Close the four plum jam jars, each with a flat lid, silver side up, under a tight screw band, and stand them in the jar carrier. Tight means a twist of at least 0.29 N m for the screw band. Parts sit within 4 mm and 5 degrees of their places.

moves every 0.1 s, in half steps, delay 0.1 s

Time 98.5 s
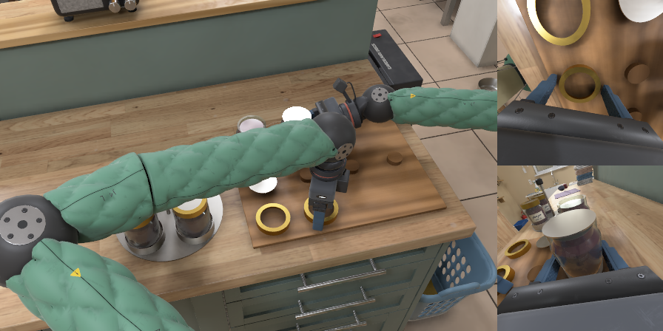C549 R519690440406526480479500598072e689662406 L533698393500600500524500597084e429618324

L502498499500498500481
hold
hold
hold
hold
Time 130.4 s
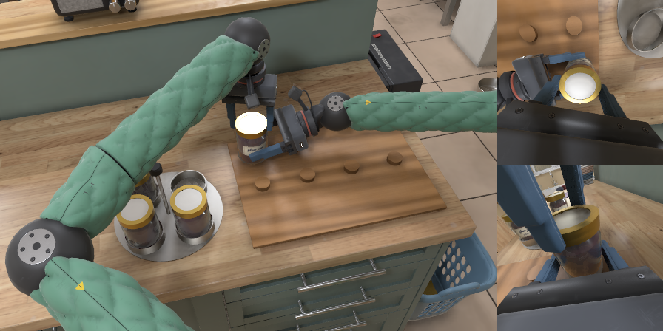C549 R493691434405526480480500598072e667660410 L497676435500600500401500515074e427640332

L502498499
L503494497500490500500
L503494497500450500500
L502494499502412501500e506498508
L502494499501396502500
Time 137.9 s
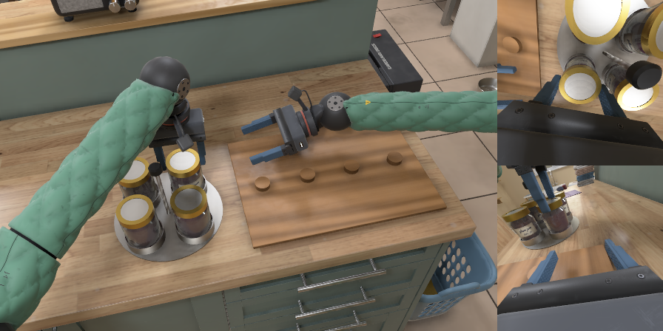C549 R493691434406526480479500598090e667660410 L461679411500600500401500485071e408647298

hold
hold
hold
hold
R512488501 L503478497
R524476503 L503454497500500500504e508482515
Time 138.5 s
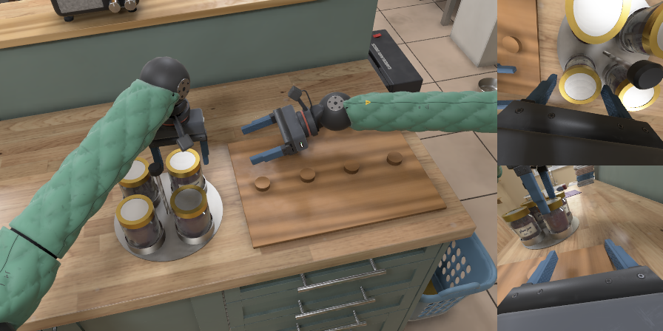C549 R493691434406526480479500598090e667660410 L461679411500600500401500485084e408647298

R540462507 L504420499e512468518
R548456507 L504400499500500500503
R544456506 L502404499
R534466505 L503424497
R522478504 L501448498
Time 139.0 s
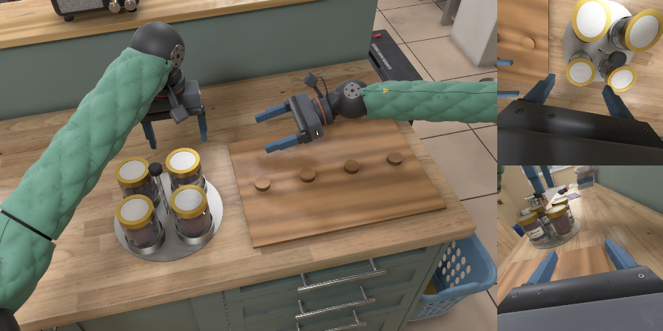C549 R503682436405526480480500598090e675655409 L461660411500600500401500485090e410640300

R514486502 L501470498
hold
hold
L504496499
hold
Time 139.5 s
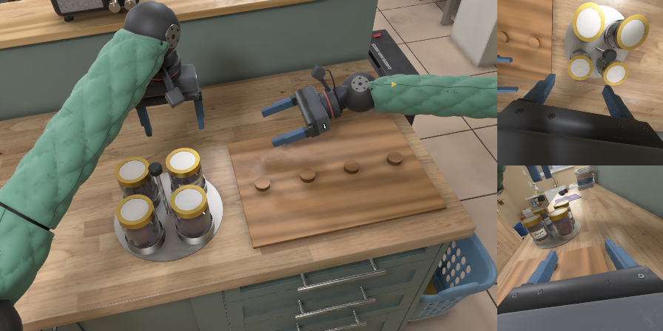C549 R506679437406526480479500598090e678653408 L461653411500600500401500485090e411638302

hold
hold
hold
hold
hold
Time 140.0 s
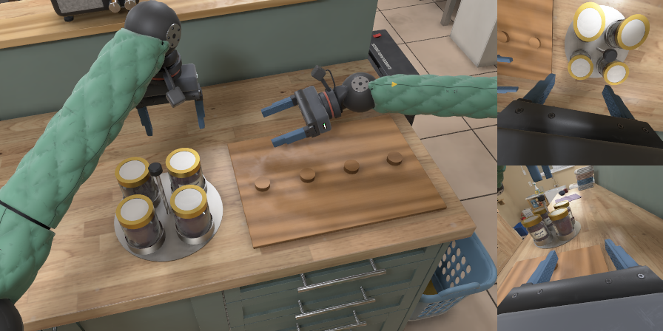C549 R506679437406526480479500598090e678653408 L461653411500600500401500485090e411638302

hold
hold
hold
hold
hold
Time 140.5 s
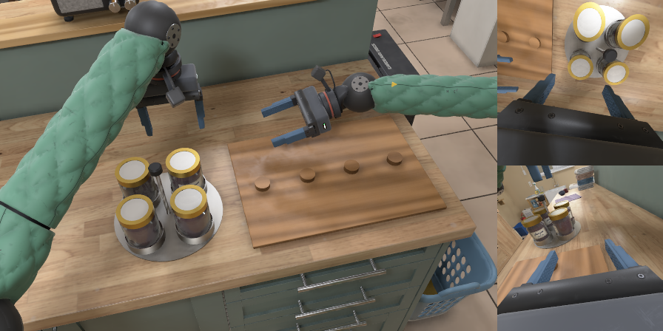C549 R506679437406526480479500598090e678653408 L461653411500600500401500485090e411638302

done
